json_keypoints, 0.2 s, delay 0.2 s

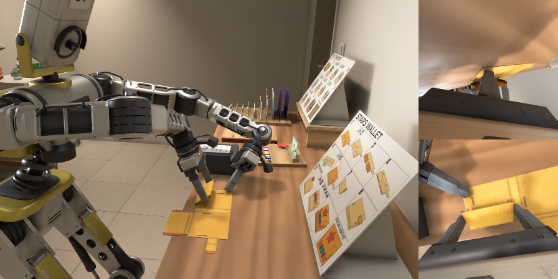R 442 100 35, 41 4 -91, 9 -100 0, 105. L 504 153 18, -41 -62 -66, 40 -78 48, 0. Base. Camera 635 -805 505, -19 93 -32, 98 20 1
{"right": {"points": [393.5, 95.1, 144.5, 436.4, 161.9, 34.8, 448.1, 37.1, 35.0]}, "left": {"points": [553.8, 227.4, 97.1, 508.1, 144.8, 22.3, 500.1, 160.4, 12.7]}, "base": [0.0, 0.0, 0.000]}

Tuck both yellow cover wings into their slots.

{"right": {"points": [438.6, 99.4, 145.0, 446.8, 162.0, 25.6, 457.9, 38.5, 26.0]}, "left": {"points": [553.3, 225.6, 91.2, 507.9, 143.8, 15.3, 499.9, 159.5, 5.9]}}
